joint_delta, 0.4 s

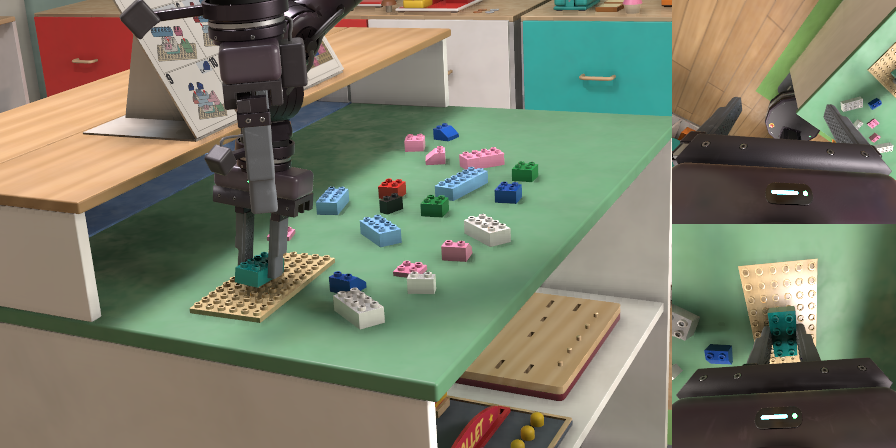R joints 88 4 -124 55 -53 13 74, 599 -43 35, 12 7 -99, 96 -28 10, 30. L joints 125 46 -128 98 -76 22 151, 492 283 246, 0 0 -100, 26 -97 0, 110. Torso joints 717. Base. Camera 241 1167 519, 20 -92 -33, -98 -18 -8

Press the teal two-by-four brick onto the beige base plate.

R493496499492503499499470 B500500500
